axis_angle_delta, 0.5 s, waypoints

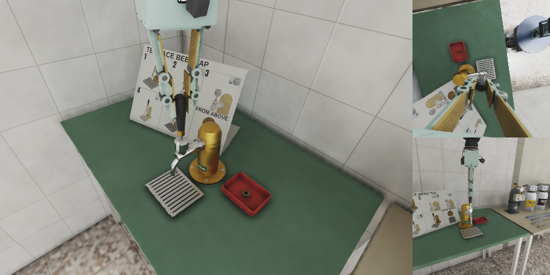R 780 280 296, 0 0 -100, -95 31 0, 27. Camera 537 -64 558, 53 55 -65, 75 -66 4

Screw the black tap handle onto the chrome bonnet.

position: -0.1 -0.1 0.0; rotation: 0.00 0.00 -1.00 46.3; gripper: 1.8
